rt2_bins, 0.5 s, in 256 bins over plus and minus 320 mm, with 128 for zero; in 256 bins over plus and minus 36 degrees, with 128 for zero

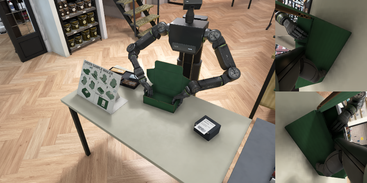R 500 -137 29, 41 1 -91, -1 100 1, 15, tips 10 30 102, 18 57 105, 3 57 106, -10 55 103, -24 53 92. L 500 107 20, 49 4 -87, 0 100 5, 4, tips 11 -33 103, 18 -49 104, 4 -49 104, -11 -49 102, -23 -53 91. Base. Camera 1547 427 1023, -67 -41 -62, -50 87 -5

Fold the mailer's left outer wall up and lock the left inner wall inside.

0 128 128 128 122 115 128 254 129 130 127 128 127 127 128 127 128 128 128 128 128 128 128 128 128 128 128 128 128 255 128 128 128 128 128 128 128 128 128 128 128 128 128 128 128 128 128 128
